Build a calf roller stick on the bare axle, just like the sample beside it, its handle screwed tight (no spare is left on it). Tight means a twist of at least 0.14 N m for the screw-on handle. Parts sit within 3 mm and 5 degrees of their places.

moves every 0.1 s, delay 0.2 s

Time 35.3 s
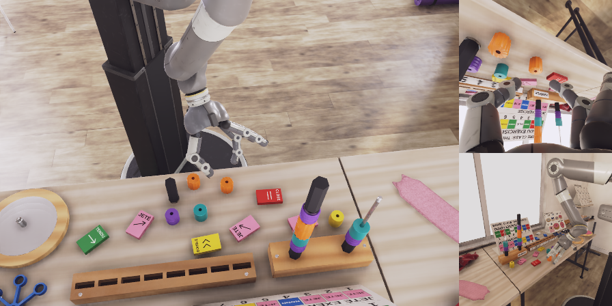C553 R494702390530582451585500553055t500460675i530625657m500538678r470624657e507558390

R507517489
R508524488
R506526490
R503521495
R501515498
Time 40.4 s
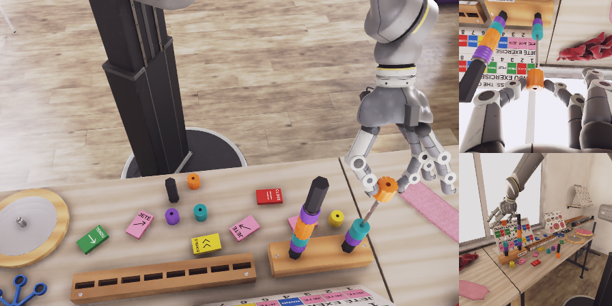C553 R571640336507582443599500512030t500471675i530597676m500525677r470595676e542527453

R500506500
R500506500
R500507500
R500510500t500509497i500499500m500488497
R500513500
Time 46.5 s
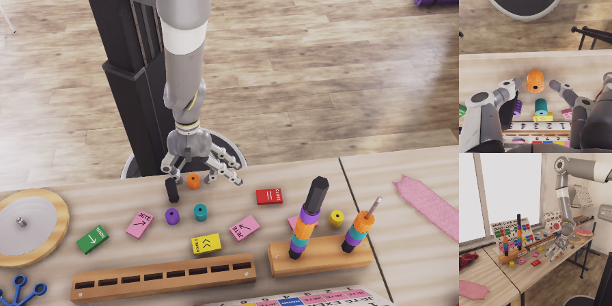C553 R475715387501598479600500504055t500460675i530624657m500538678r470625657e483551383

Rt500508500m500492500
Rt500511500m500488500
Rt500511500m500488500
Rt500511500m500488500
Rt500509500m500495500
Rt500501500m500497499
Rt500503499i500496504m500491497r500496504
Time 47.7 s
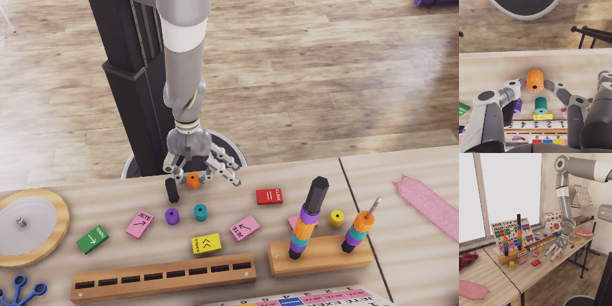C553 R475713387501598479600500504031t500471676i530618663m500525677r470618662e483550384

R524472513i500492505r500492505e519470518
R536482518i500492505r500492505e534482521
R543487516i500492505r500492505e540485524
R545484506501499501500i500492505r500492504
R544480495501498500500
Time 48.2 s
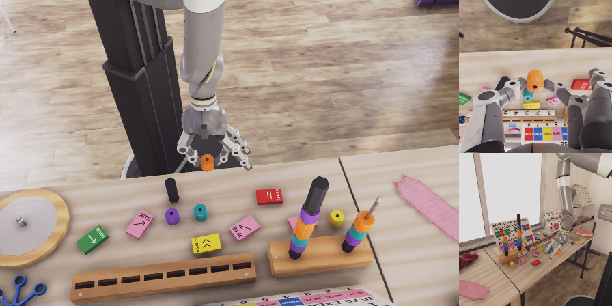C553 R488700393501598479600500504030t500471676i530606671m500525678r470606671e492535392

R542476488
R540474483500499500500i500499500r500495502
R538473481
R537472480500499500500
R536472479i500498501
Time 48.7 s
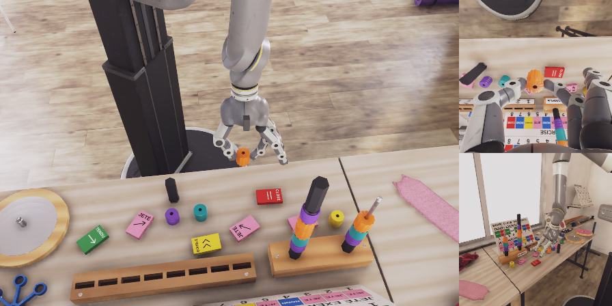C553 R511687388501598480600500506030t500471676i530599675m500525678r470597675e509522410

R535471477500499500500
R535471476
R534471477500499500500
R534471476
R533472476499499500500e512498519
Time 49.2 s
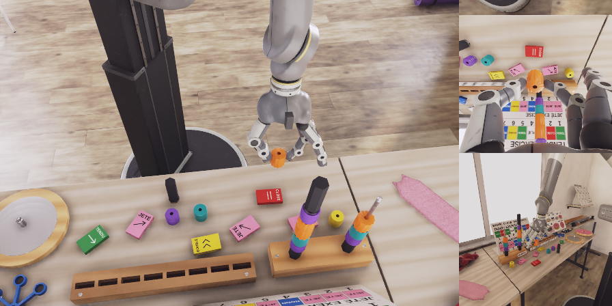C553 R531671376502598480600500508030t500471676i530597676m500525678r470595676e516513426

R533472476
R534471476500499500500
R533471476500498501500
R533471475
R533472476
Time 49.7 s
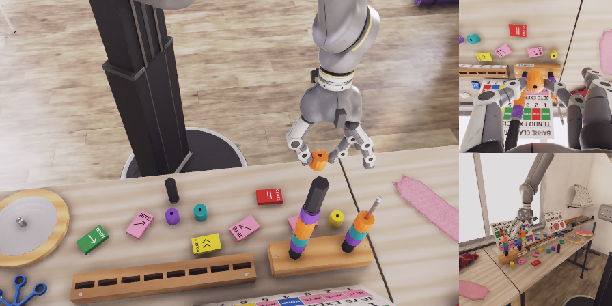C553 R550655362502598480600500510030t500471676i530597676m500525678r470595676e521512435

R532473474500499499500
R530476471
R524484468
R516493467
R509499472
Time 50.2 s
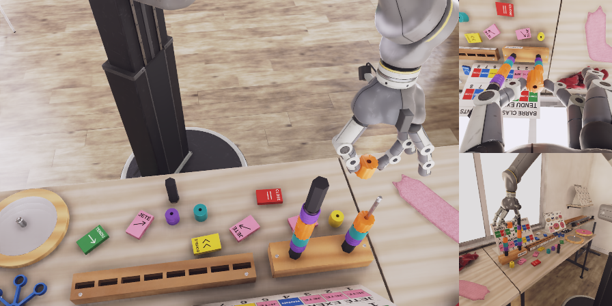C553 R567640347502598480599500511030t500471676i530597676m500525678r470595676e525517433

R504501480
R502501488
hold
hold
R499499500499500500500
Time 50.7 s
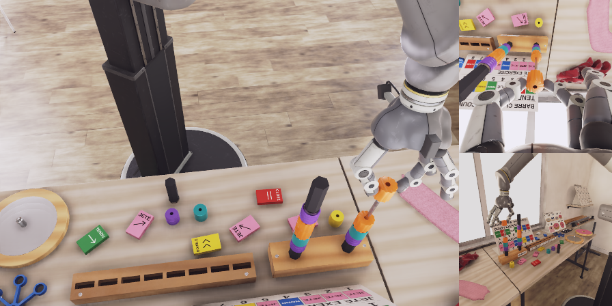C553 R571640335502598480599500511030t500471676i530597676m500525678r470595676e526525425

hold
R500500500
hold
R501501500
R501503500
R501506500
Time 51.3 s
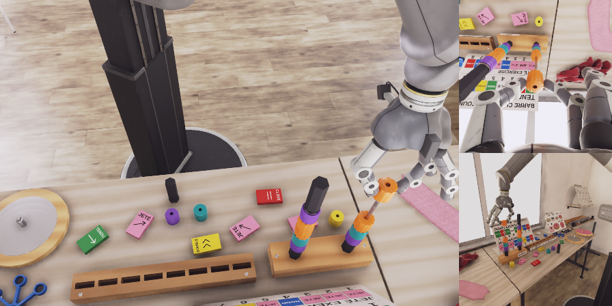C553 R571640335502598479599500511030t500471676i530597676m500525678r470595676e526525425

R500506500
R500506500
R500507501
R500509500
R500511500
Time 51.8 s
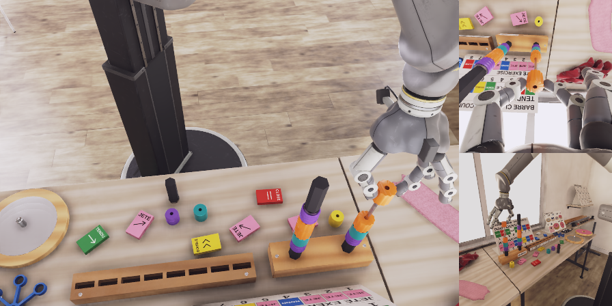C553 R571643335502598479599500511030t500471676i530597676m500525678r470595676e527527424

R500515500e505508499
R500518500e506510498
R500522500e505512495
R500525500e504513494
R499525500e505514494
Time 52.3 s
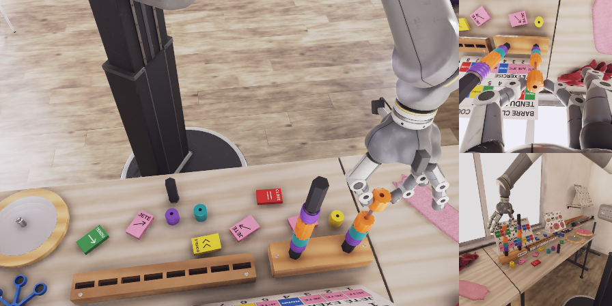C553 R571650335502598479599500511030t500471676i530597676m500525678r470595676e529531423

R499521500
R500516501
R500510500
R499505500
R500502500
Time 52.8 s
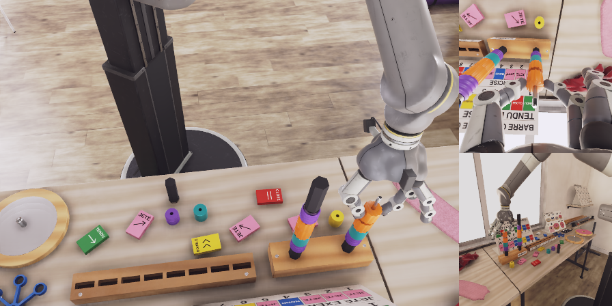C553 R571662335502598479599500511030t500471676i530597676m500525678r470595676e531537420

hold
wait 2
Rt500505499i500499500m500492498
R499500501t500499500i500499500m500499500
R499499502t500498500i500501500m500501500
R500499503t500497500i500501500m500503500
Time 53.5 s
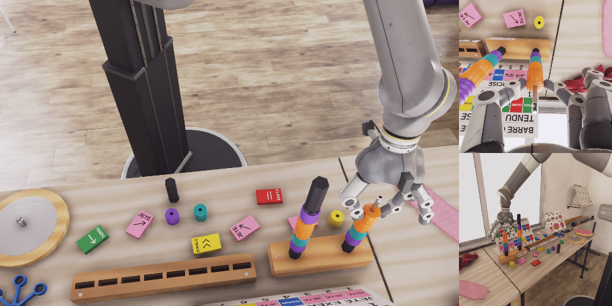C553 R571664335502598479599500511031t500471676i530596676m500525678r470595676e531538420

R499499510t500497500m500504500
R496497520t500493500i500508496m500509500r500509496
R489493529t500492500i500515491m500511500r500517491
R481490534500501500500i500516490r500517490
R468489526500503500500t500496500i500514490r500516489
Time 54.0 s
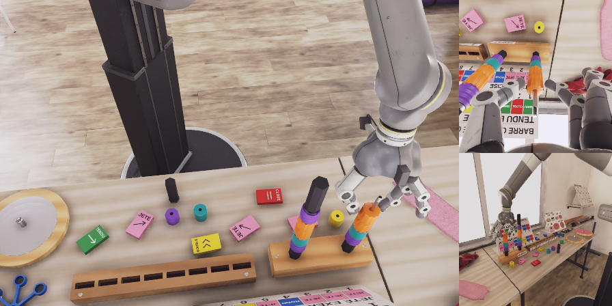C553 R570663340503598479599500511041t500466676i530599675m500530679r470597675e531534423

R457488516501506501500i500514490r500514490
R451488509501507501500i500510492r500511492
R450489507501507501500i500507494
R450489507501507501500r500502498e481479504
R451488506500507500500e481480505
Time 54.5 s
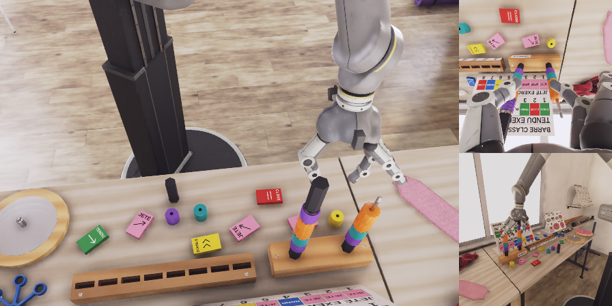C553 R552657352501598479600500504056t500460676i530621660m500539679r470622659e524518430

R451488506500507500500r500501499
R450489507501508501500
R449490506501508501500
R450492506500507501500
R450497506500507501500
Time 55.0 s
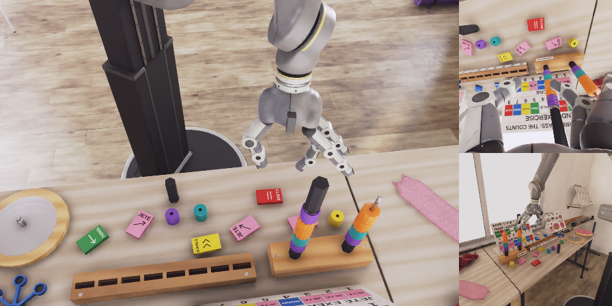C553 R524651357499598479600499490056t500460676i530624657m500539679r470624657e511506432

R450502506501507501500
R451508505501507500500
R453515504500507500500
R455523504500507501500
R459530503500507501500
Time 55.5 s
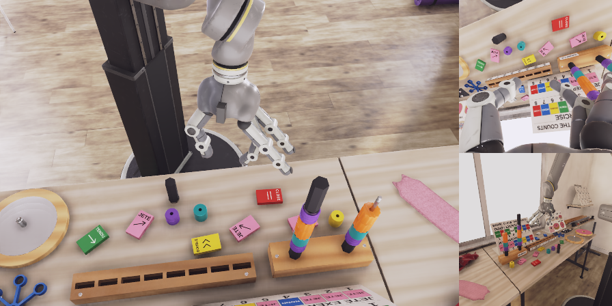C553 R496650360496598480597499477056t500460676i530625657m500539679r470624657e498500428

R465536502500507500500
R470540502500507500500
R475543500500507500500
R480546500500506500500
R484547500499506500500
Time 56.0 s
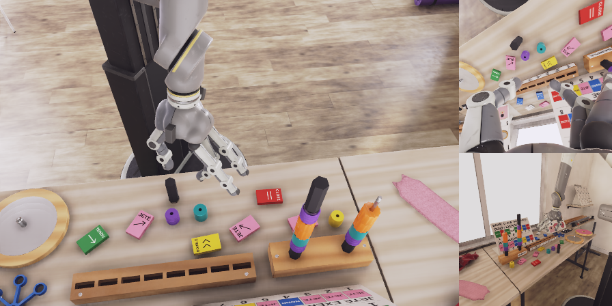C553 R474668362492598481593500464056t500460676i530624657m500539679r470624657e486508411

R487546499499507500500
R490541499500506499500
R494534499500504499500
R496525499499503500500e489523485
R497517499499502500500e492515491
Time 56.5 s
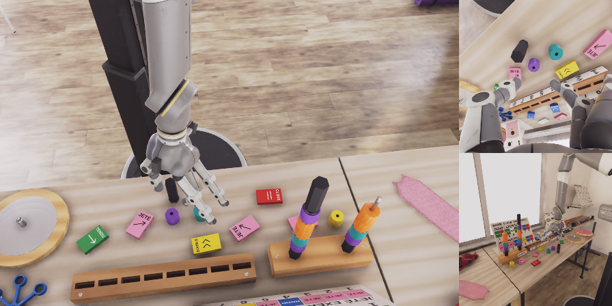C553 R465693362490598483588501452056t500460676i530624657m500539679r470624657e478529392

R499508500e495507496
Re498502499
hold
R500500500500501500500
hold
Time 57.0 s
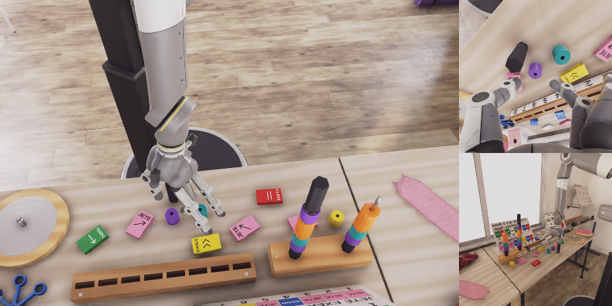C553 R464702361490598482586500449056t500460676i530624657m500539679r470624657e475536387

R500501500
R499509498
R498518496
R497523495
R498525496
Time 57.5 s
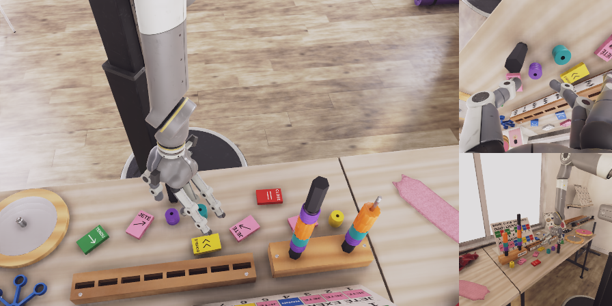C553 R464703361489598482586500448056t500460676i530625657m500539679r470624657e475538387

R499520498
R500514500
R500507501
hold
hold
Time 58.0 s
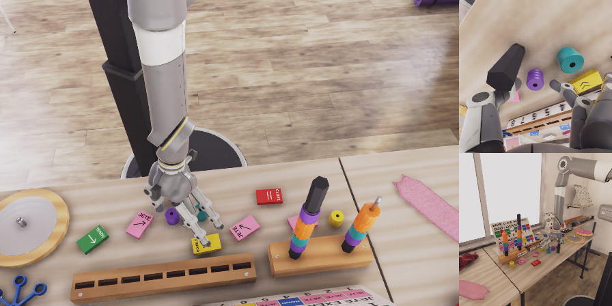C553 R463715359489598483586500448056t500460676i530625657m500539679r470624657e474549382

Rt500504500m500495500
Rt500512500m500487500
Rt500512500m500487500
Rt500512500m500487500
Rt500502500m500496499
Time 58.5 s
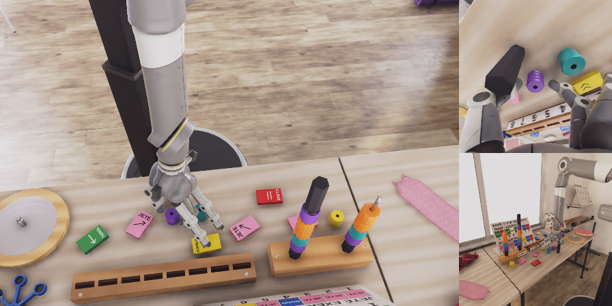C553 R463715359489598482586500449047t500463676i530625657m500534679r470624657e473549382

Rt500504498i500497503m500492497r500497502
Rt500507497i500493506m500487495r500493506
Rt500510497i500493506m500485495r500493506
R500498500i500492506r500492506
R500489500i500492506r500492506
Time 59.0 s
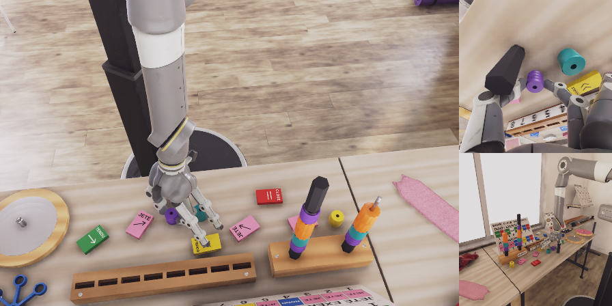C553 R463715359489598482586500449031t500471676i530622659m500525678r470621660e473549382

R500477500i500492506r500492506
R501465501500499500500i500492505r500492505
R503457501i500492505r500492505
R504452501500497500500i500492505r500492505
R506450502500494500500i500492505r500492505
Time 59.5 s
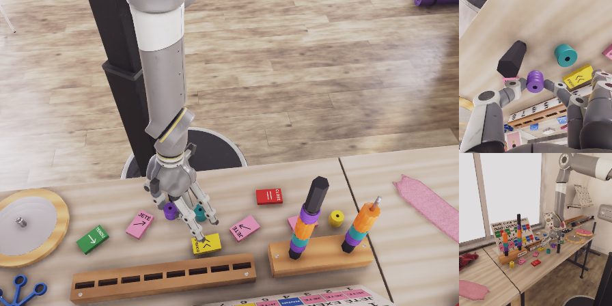C553 R463706359490598482586500449030t500471675i530610669m500525678r470609669e474540385

R507449502501493500500
R508449503501493501500
R512449502500494501500
R516451501500494500500
R524455500501493500500e524472539
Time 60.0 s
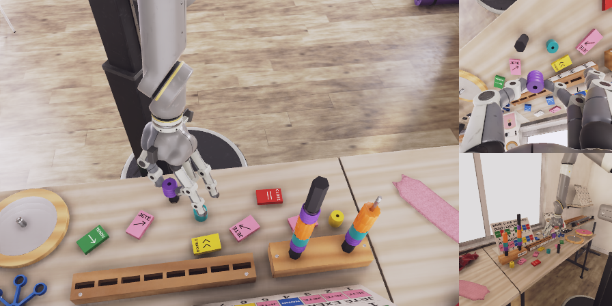C553 R466678360492598481591500459030t500471675i530599675m500525678r470599675e479515402

R532461498501493501500
R541467496501493501500
R545473495501493500500
R546478494500493500500
R548482494500493501500
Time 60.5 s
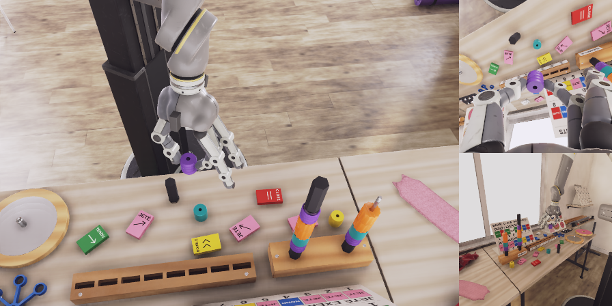C553 R481654360494598480596500471030t500471675i530599675m500525678r470599675e491501423

R551486494500493500500
R551489494500493500500
R550491493500493500500
R551493493500493500500
R551494493500493500500
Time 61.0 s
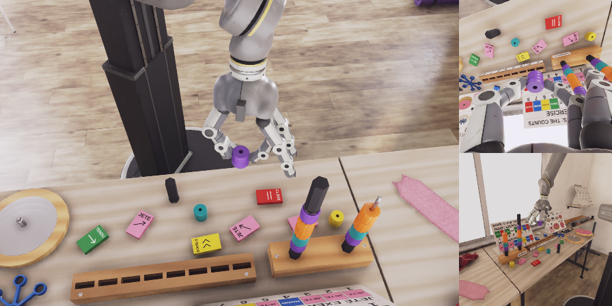C553 R509644356497598480599500484030t500471675i530599675m500525678r470599675e503500433

R551495493500493499500e521512504
R552495493500493499500e521513504
R551495493500493500500e518513501
R551495493499493500500
R551495492499493499500
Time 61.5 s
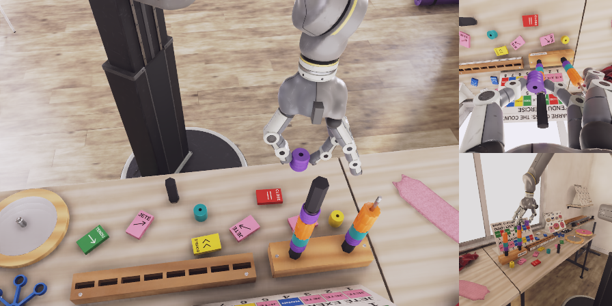C553 R537641352499598480600500498030t500472675i530599675m500525678r470599675e514506435

R549495489500493499500
R545496484500494499500
R533500477500496499500
R520503473
R509503475
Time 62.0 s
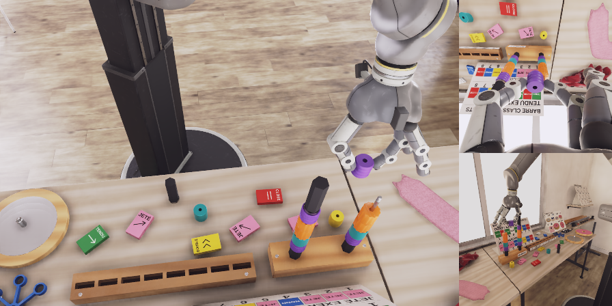C553 R565638346502598480599500510030t500472675i530599675m500525678r470599675e524516432

R503502482
R501500491
R500500498
R500500500499500500500
hold
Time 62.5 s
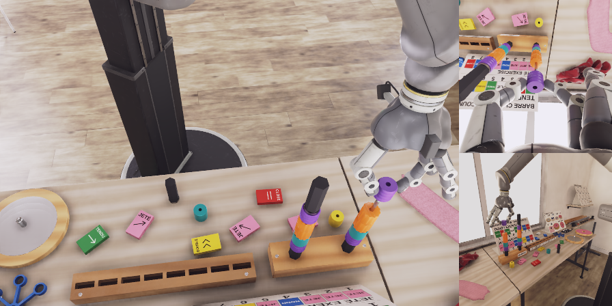C553 R571640335503598480599500512030t500472675i530599675m500525678r470599675e526525424

hold
hold
R500503500
R501506500
R501507500
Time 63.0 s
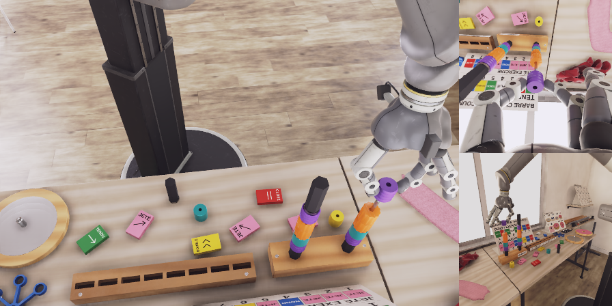C553 R571640335503598479599500512030t500472675i530599675m500525678r470599675e526525425

R500506500
R499506500
R500508500
R500511500
R500513500
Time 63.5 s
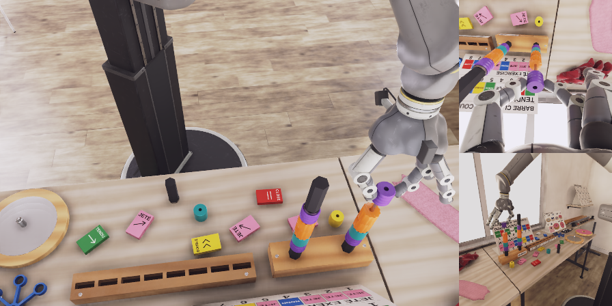C553 R571644335502598479599500512030t500472675i530599675m500525678r470599675e527527424

R500514500
R500515500
R500515500
R500512500e505508499
R500508500
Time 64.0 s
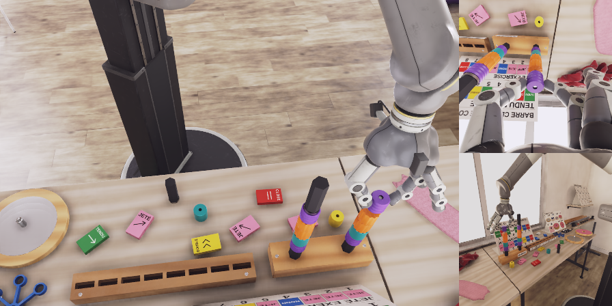C553 R571652335502598479599500512030t500472675i530599675m500525678r470599675e528530422

R500506500
R499503500
hold
hold
hold
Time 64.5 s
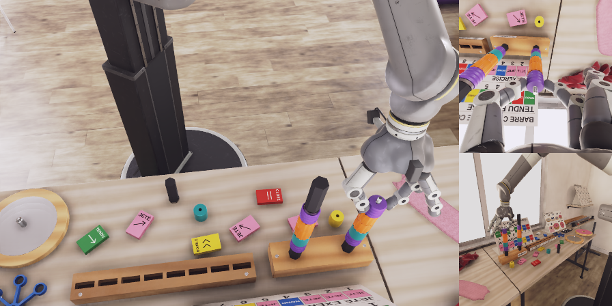C553 R571655335503598479599500512030t500472675i530599675m500525678r470599675e530533421

Rt500505499m500493498
R500500501t500499500m500499500
Rt500498500m500501500
R500500503t500497500m500502500
R498498511t500496500m500504500
R497498521t500492500i500507496m500509500r500507496
R497504532t500489500i500514491m500513500r500514491
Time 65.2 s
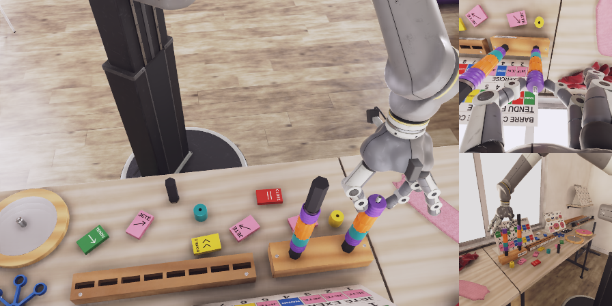C553 R571655336503598479599500512034t500469676i530599675m500527678r470599675e530533422

R496514538501500500500i500515491r500519488
R490528531502500501500t500494500i500514490r500517488
R480537519503501501500i500512490r500512491
R467532513503501500500i500509492r500507494
R456522511503500500500i500506495
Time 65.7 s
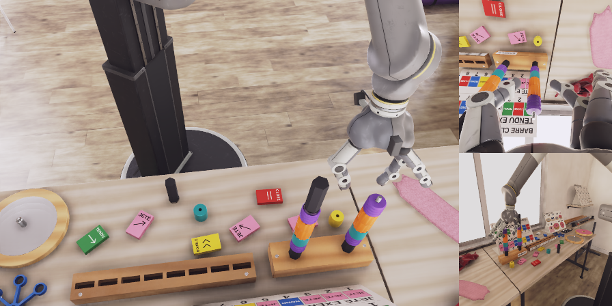C553 R568661352502598480599500512058t500459676i530615665m500540678r470617663e531527429

R450516511503500500500r500502498
R449515511503501500500r500502498
R450513510503501500500
R449512510503500501500r500503497e476493482
R448511510503500501500e474495481
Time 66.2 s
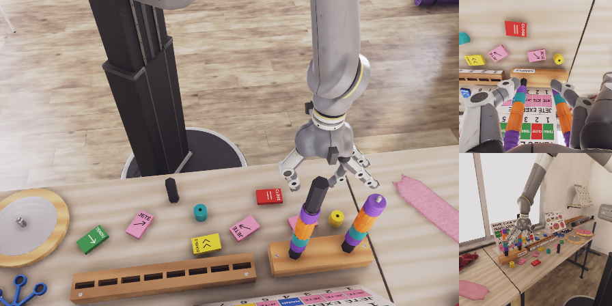C553 R545675359502599485599500511060t500457676i530624657m500541678r470622659e522524420

R448511509503501500500i500501499e470496478
R448511509503501500500r500504496
R448510509503500500500
R448510509503500500500
R448509509503501501500
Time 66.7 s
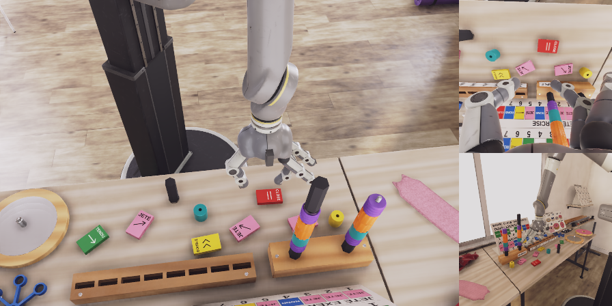C553 R516681364501600490600500510060t500457676i530625657m500541678r470622660e505521408

R448509509503501501500
R448509509503500500500
R448509510503501500500
R449509509503501500500
R455508508
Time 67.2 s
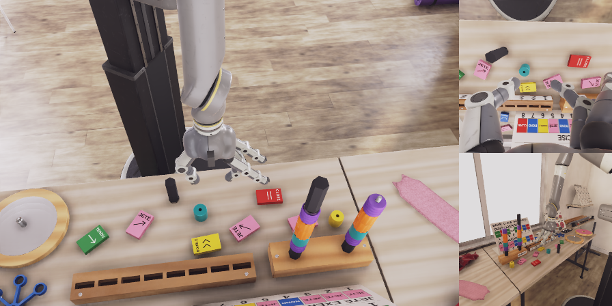C553 R487687370501600496600500510060t500457676i530625656m500541678r470622659e483522398

R463506507502500501500
R472504505
R482503503
R491501502
hold
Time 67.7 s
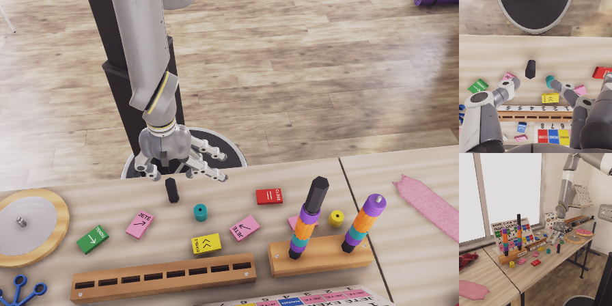C553 R464690374500600500600500509060t500457676i530625656m500541678r470622659e464524393

R500500500
hold
hold
Rt500492503i500495505m500507502r500499501
Rt500476505i500484512m500523504r500492506
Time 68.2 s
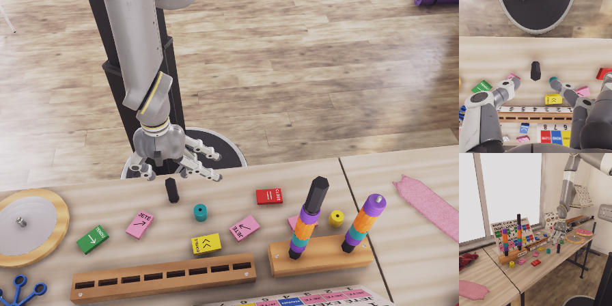C553 R461691375500600500600500509060t500457676i530625656m500541678r470622659e462524393

Rt500461503i500473518m500533503r500481513
Rt500459498i500472517m500540498r500473516
Rt500474496i500481510m500528496r500478511
Rt500486496m500516496r500486506
Rt500492497r500495502
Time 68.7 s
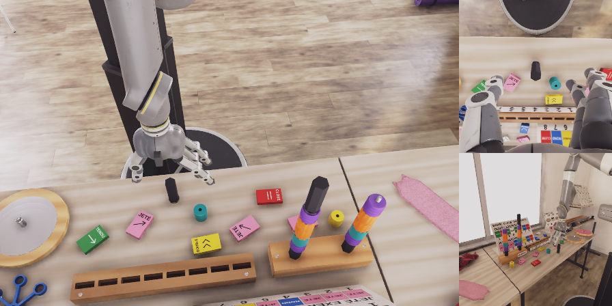C553 R461691375500600500600500509141t500417679i530597676m500581681r470599674e462524393

Rt500495498m500502499
R500501500t500502499i500495500m500496500r500495501
R500508500t500512500i500487500m500488500r500487500
R499517501m500488500
R499522501t500510499i500489499m500490499r500490499
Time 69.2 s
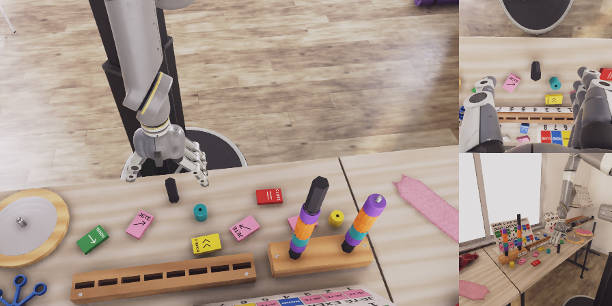C553 R461691375500600500600500509152t500410676i530588678m500587679r470588679e462525393

R500522500500500500500t500507500i500489500m500490500r500489500
R500518500t500506500i500488500m500489500r500488500
R500512499t500506500i500488500m500488500r500488500
R500506500t500507499i500488500m500489500r500488500
Rt500508499i500488500m500489500r500488500
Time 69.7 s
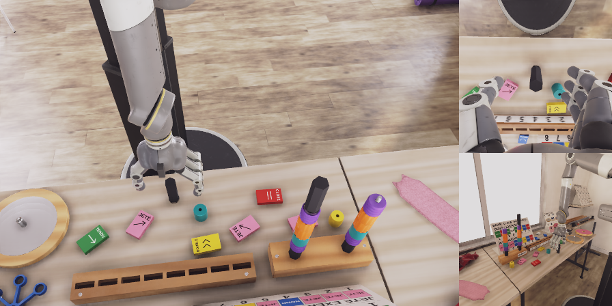C553 R461702375500600500600500509120t500424677i530568678m500568678r470568678e462534387

Rt500509499i500488500m500488500r500488500
Rt500509500i500488500m500488500r500488500
Rt500510500i500488500m500488500r500488500
Rt500511500i500490500m500489500r500490500
Rt500511500i500495500m500495500r500495500
